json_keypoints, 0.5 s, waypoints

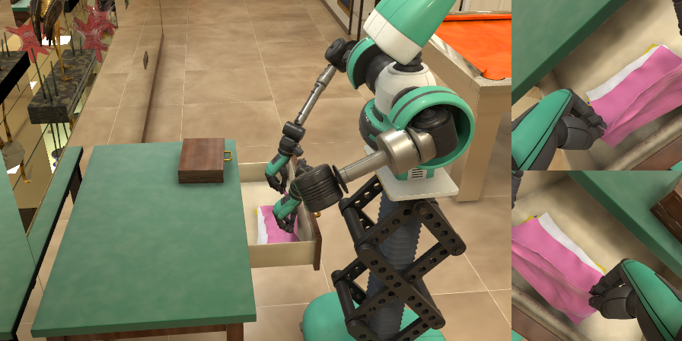R 296 -292 752, -30 4 -95, 95 12 -30, 0, tips 15 46 124, 22 53 126, 5 49 126, -13 47 121, -27 49 110. L 295 -91 748, -30 -4 -95, -95 11 30, 0, tips 13 -46 123, 22 -51 126, 5 -50 127, -13 -47 121, -27 -49 109. Base. Camera 531 1254 1806, -8 -84 -53, -100 9 0
{"right": {"points": [331.8, -296.3, 866.1, 286.1, -293.2, 754.7, 305.0, -290.8, 748.8], "thumb": [15.2, 45.8, 123.8], "index": [21.9, 53.0, 126.5], "middle": [5.1, 49.5, 126.2], "ring": [-12.5, 47.0, 121.4], "little": [-27.3, 49.4, 109.6]}, "left": {"points": [331.1, -85.5, 862.6, 285.3, -89.8, 751.4, 304.3, -91.9, 745.4], "thumb": [13.5, -45.5, 123.2], "index": [21.8, -51.1, 125.9], "middle": [4.6, -50.1, 126.9], "ring": [-12.9, -46.8, 121.2], "little": [-27.1, -49.3, 108.7]}, "base": [0.0, 0.0, 0.000]}

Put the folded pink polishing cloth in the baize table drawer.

{"right": {"points": [368.0, -296.5, 834.7, 319.6, -294.1, 724.5, 338.4, -291.9, 718.1], "thumb": [20.4, 79.8, 104.0], "index": [18.9, 27.9, 114.8], "middle": [5.0, 37.0, 119.4], "ring": [-12.5, 46.7, 121.1], "little": [-27.3, 49.9, 109.6]}, "left": {"points": [366.2, -87.7, 832.3, 317.8, -91.2, 722.1, 336.6, -93.4, 715.7], "thumb": [19.9, -77.1, 104.5], "index": [18.0, -28.1, 114.3], "middle": [5.5, -37.5, 119.4], "ring": [-12.9, -47.1, 121.6], "little": [-27.5, -49.7, 109.2]}, "base": [0.3, 0.2, 0.000]}
